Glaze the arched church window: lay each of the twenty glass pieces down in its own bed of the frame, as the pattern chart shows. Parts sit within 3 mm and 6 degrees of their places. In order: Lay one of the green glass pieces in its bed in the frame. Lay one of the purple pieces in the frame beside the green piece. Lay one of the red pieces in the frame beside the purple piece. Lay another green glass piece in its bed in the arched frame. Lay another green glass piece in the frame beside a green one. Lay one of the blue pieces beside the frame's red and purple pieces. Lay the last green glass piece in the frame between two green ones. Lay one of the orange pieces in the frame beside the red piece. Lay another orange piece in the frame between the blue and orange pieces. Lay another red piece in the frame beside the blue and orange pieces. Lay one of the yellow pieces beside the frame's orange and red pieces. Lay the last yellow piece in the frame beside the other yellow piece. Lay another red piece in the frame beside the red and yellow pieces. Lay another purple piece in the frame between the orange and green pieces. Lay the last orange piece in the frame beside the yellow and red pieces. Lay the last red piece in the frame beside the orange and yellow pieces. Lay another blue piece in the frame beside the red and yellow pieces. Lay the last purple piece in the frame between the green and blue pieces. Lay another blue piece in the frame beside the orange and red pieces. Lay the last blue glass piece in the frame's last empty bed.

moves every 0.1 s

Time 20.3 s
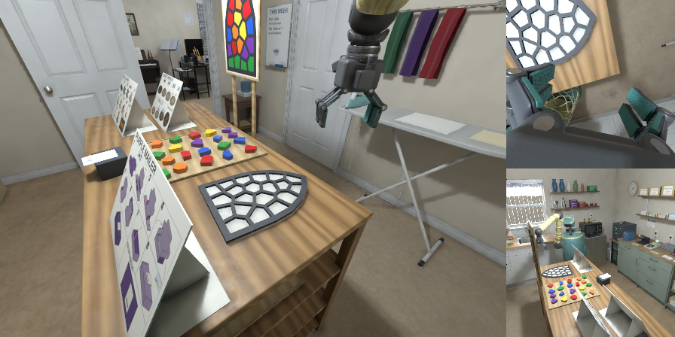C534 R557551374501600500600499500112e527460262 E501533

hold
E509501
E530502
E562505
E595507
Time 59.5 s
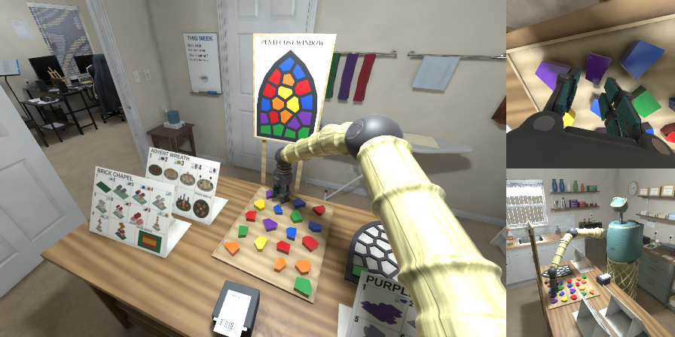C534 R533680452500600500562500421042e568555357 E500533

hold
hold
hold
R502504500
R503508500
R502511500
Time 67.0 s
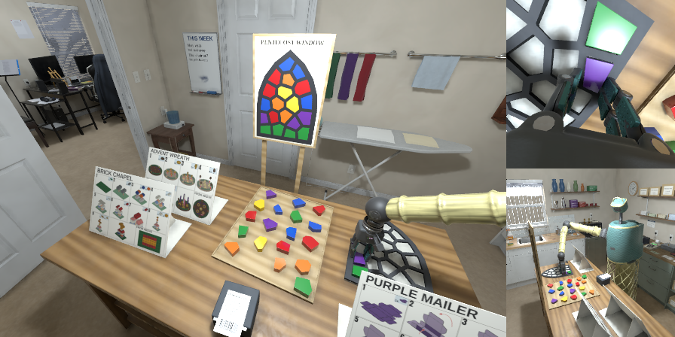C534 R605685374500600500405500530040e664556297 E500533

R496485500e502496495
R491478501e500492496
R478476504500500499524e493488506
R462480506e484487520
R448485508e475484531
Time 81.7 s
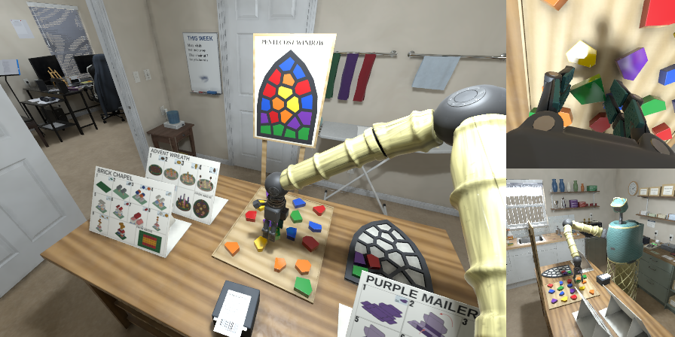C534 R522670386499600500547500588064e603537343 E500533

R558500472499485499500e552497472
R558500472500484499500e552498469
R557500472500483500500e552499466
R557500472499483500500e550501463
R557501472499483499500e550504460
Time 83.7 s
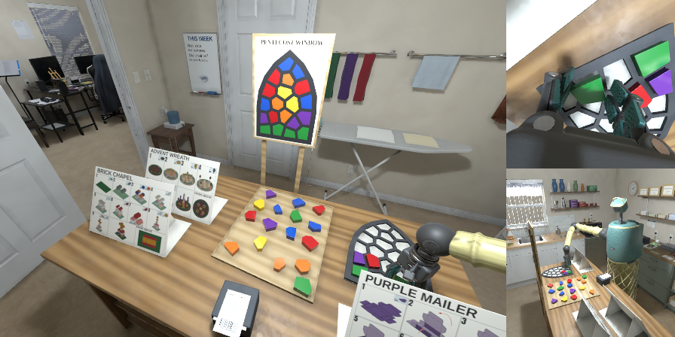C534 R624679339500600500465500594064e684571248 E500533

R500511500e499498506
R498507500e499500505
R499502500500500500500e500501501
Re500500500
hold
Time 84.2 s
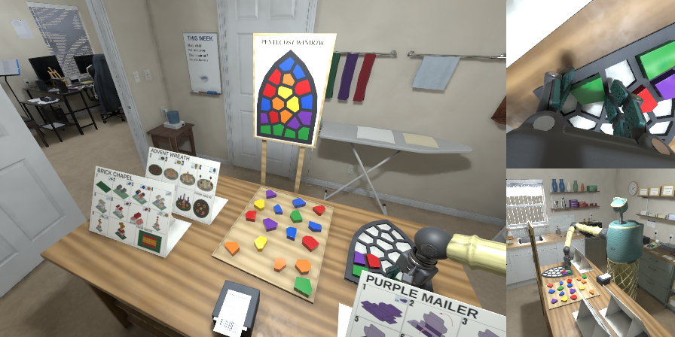C534 R624681339500600500465500594064e684570250 E500533

R500500500
hold
hold
hold
hold
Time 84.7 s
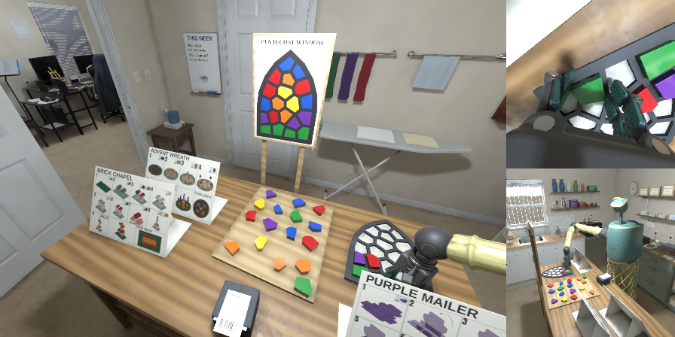C534 R624682339500600500465500594064e684570250 E500533

R500501499
R500502499
R499502499
R499501500
R499502500
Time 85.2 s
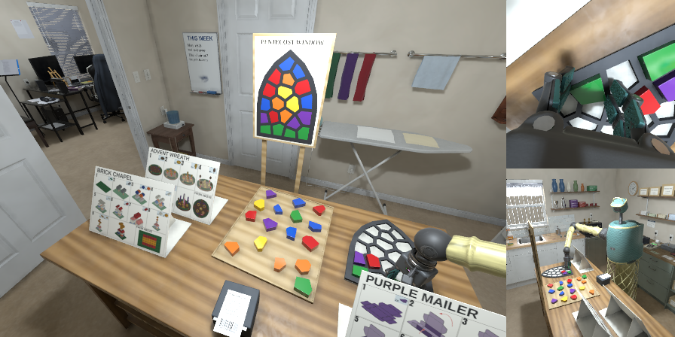C534 R624683339500600500465500594064e684570250 E500533

R500504500
R500506499
R499505500
R499502500
hold
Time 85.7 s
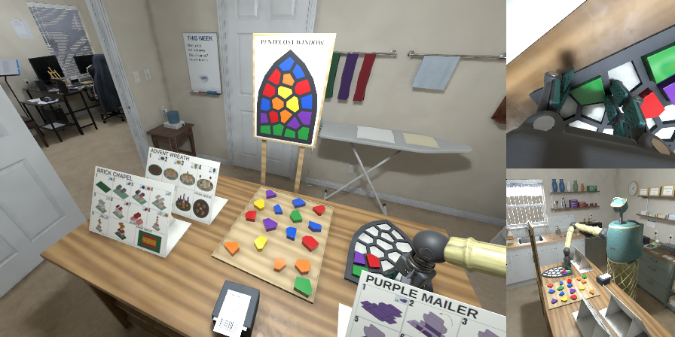C534 R625685339501600500465500594064e683569252 E500533

hold
R499501500500500501510
R499501500500500500506
hold
hold
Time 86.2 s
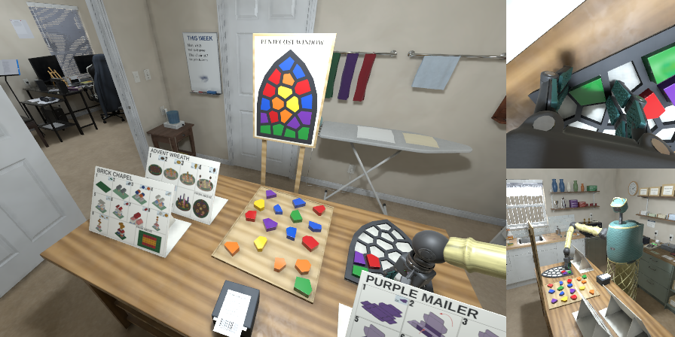C534 R624685339500600500465500593070e683568252 E500533

R500496500
R499491500
R497485502e502504492
R494479506
R490479511500501500500e495476515
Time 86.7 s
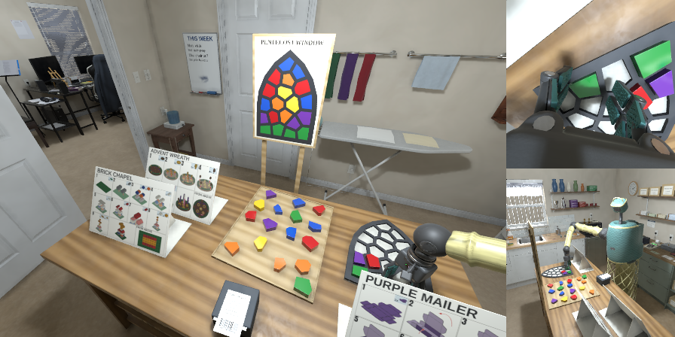C534 R623678341500600500465500594070e683569251 E500533

R485484518e489463532
R480490521
R477491524499501500500
R472491532500502500500
R466492539e472474557
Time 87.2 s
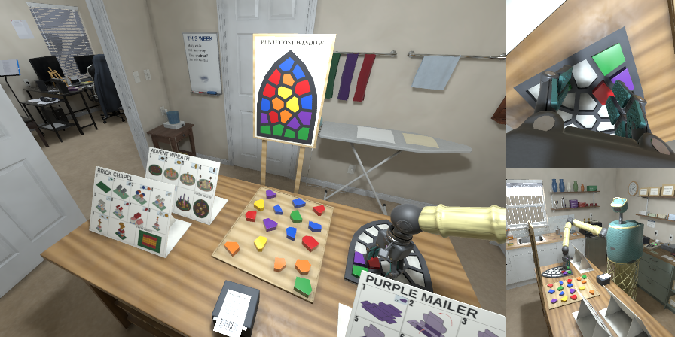C534 R610673356501600500467501594070e674549274 E500533

R461495545500502501500e467481561
R459497547500503501500e464484560
R458498547501503500500e463490556
R459498546501502500500
R459499547501502501500
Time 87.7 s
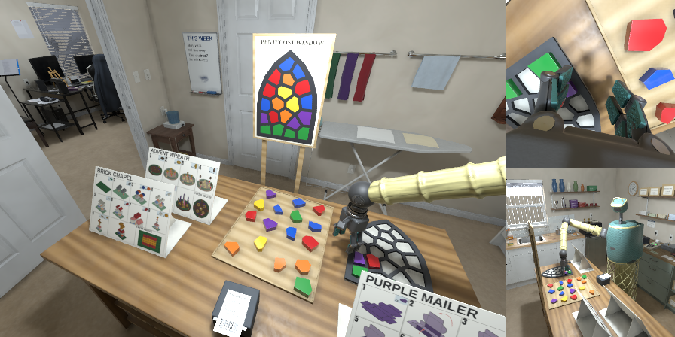C534 R587672381501600499471501596070e653541307 E500533

R459499548501503501500
R459499548501503500500e461503542
R459499547501502500500e462507538
R460500547501502500500e461509536
R460501547501502500500e458509535
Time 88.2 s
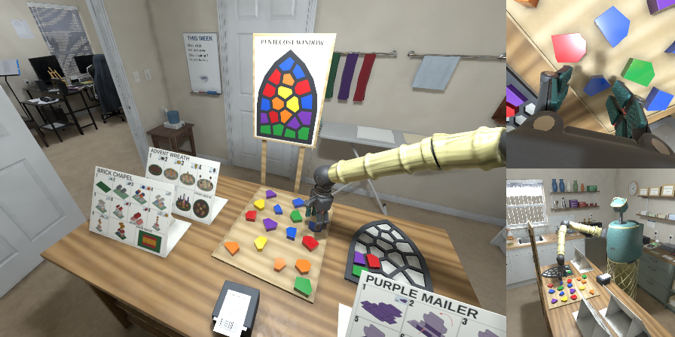C534 R563673406500600499475501597070e630544330 E500533

R463504544501502500500e456506532
R468507539
R475508531502501500500
R482509523
R491510514
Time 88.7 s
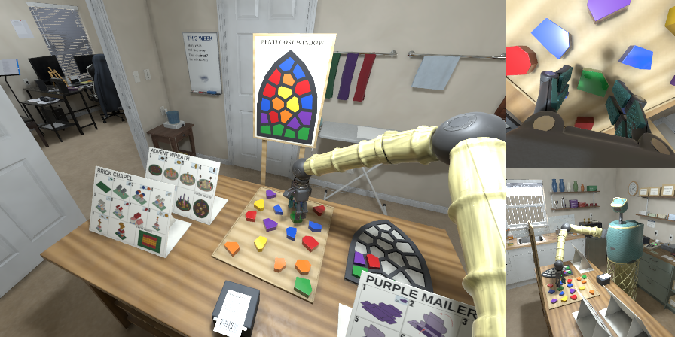C534 R548678423500600500477501597070e610550344 E500533

R497510506
R500507502
R500504500
R500502500
R500501500
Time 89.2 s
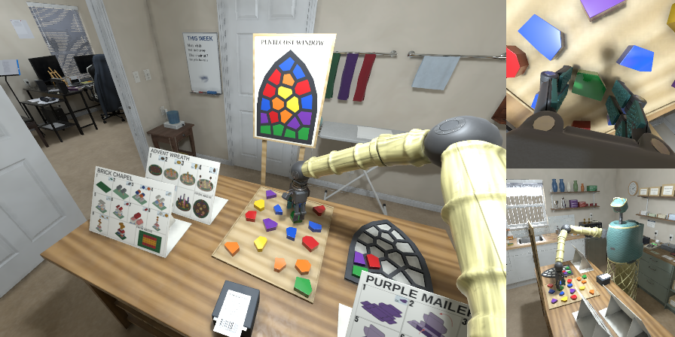C534 R548681424500600500477500597070e608552346 E500533

hold
hold
R500503500
R499507501
R499510501
R500510500
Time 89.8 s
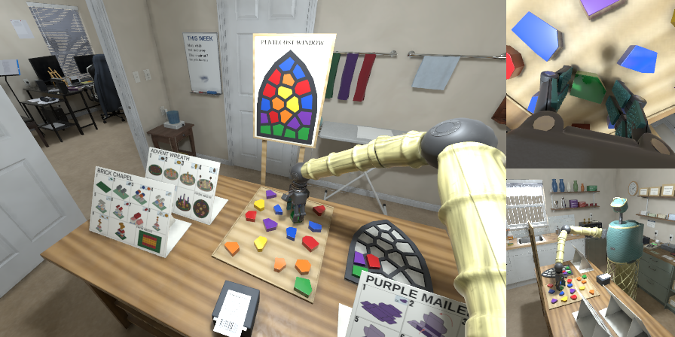C534 R548684424500600500477500597070e607554347 E500533

R500508500
R500504500e502507501
Re503505500
hold
hold
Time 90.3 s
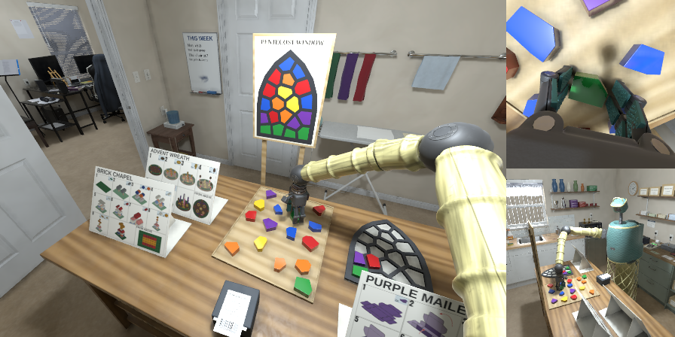C534 R548686424500600500477500597070e607556347 E500533

R499500500500500500479
hold
hold
hold
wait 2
R500494499
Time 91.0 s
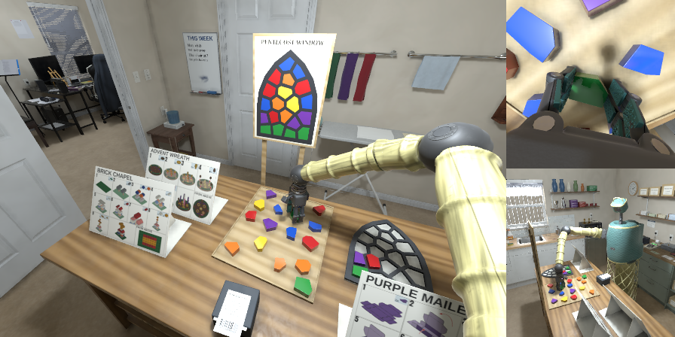C534 R548686425500600500477500597060e607556347 E500533

R500488499
R500479499
R503473496
R513473486500502500500
R525478475499504500500
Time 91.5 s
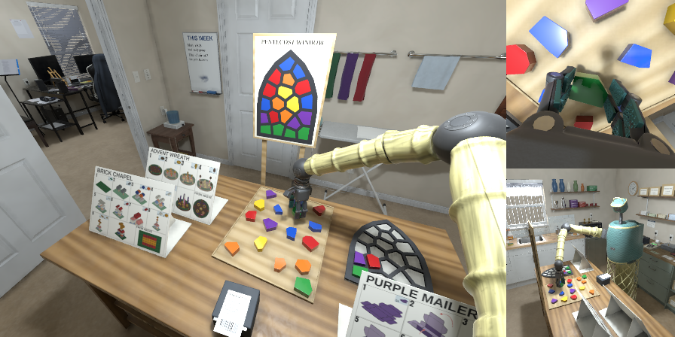C534 R551675422500600501478499598060e612548343 E500533

R535484465499506501500e538481472
R540488461499507500500e542484468
R542493458499508500500
R542496458499510500500
R541499458499511500500
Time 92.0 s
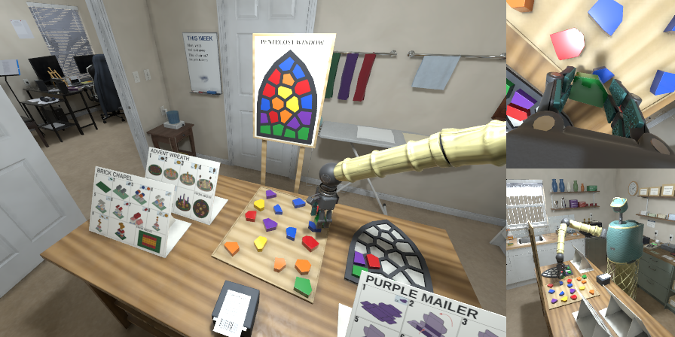C534 R572670401500600501493499600060e632538326 E500533

R542499457499511500500e536492463
R542500457499511500500e537496461
R543500458499511500500e536496458
R542500458499511499500e534498457
R541500458499512499500e533501455
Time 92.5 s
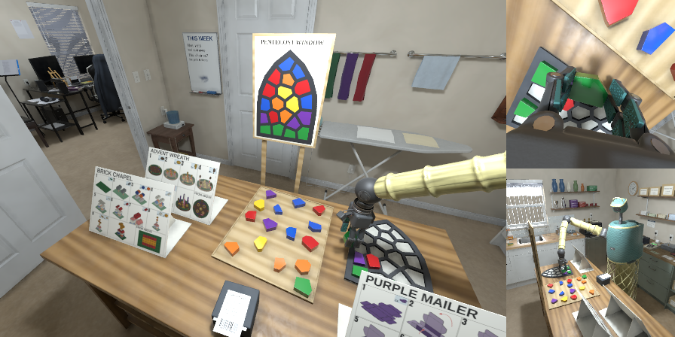C534 R596670378499600501514500599060e653536303 E500533

R541500458499511499500e533505452
R542500458499510500500e533507447
R541501459499510500500e530509447
R539501461499509499500e527512447
R536502464499508499500e523513450
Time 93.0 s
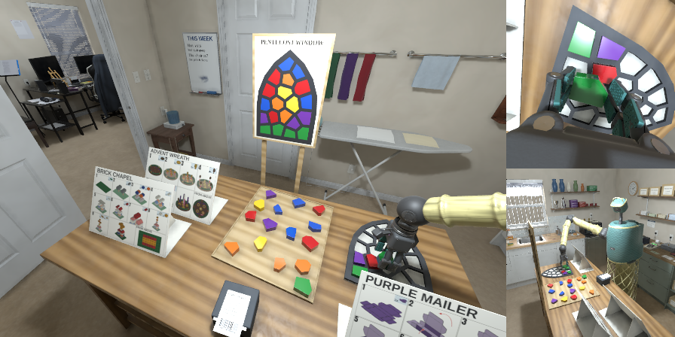C534 R619670356499600501533500595060e671540274 E500533

R534504466499507499500e509494464
R533506467499506499500e493469483
R532507468499505499500e487461491
R526509472499503499500e484465502
R518513480e485476512
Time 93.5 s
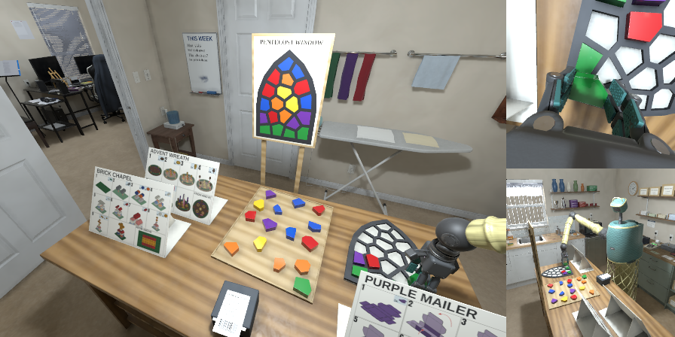C534 R636674339499600500542500591060e669529263 E500533

R511515489e490489516
R505515496
R502512499
R501507499
R500503500
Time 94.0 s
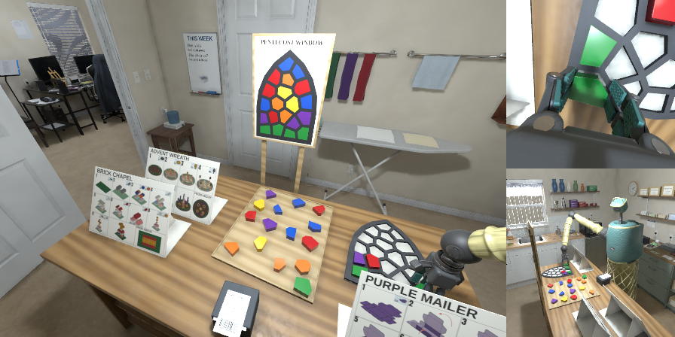C534 R640681336500600500542501591060e667528268 E500533

R498500500
hold
hold
hold
hold
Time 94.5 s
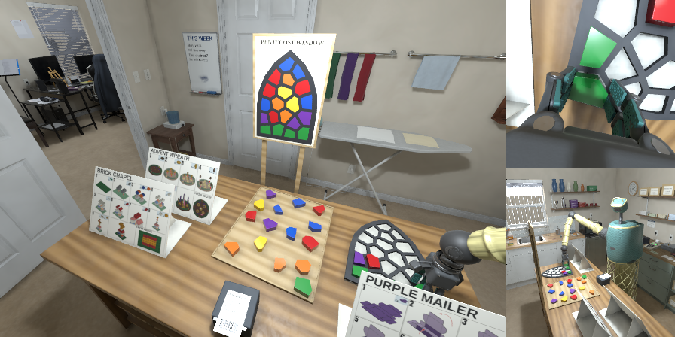C534 R640681336500600500542500591060e668528269 E500533

hold
hold
hold
hold
hold
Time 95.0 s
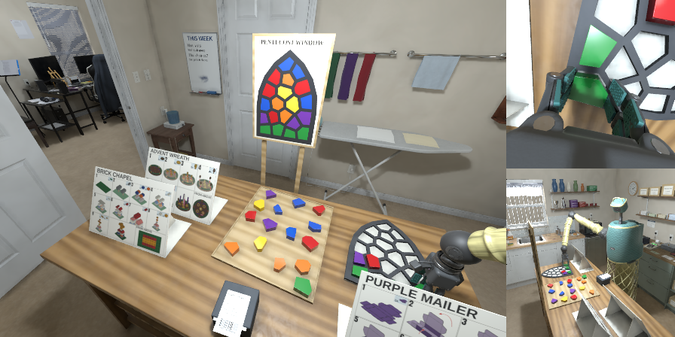C534 R640682336500600500542500591060e667528269 E500533

R498498500
hold
hold
R499501501
R499502501
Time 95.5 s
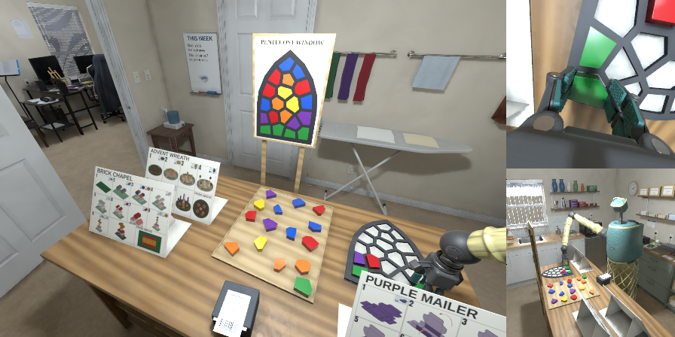C534 R640682336500600500542500591060e667528269 E500533

R499502500
R500502500
R500503500
R499504500
R499504500
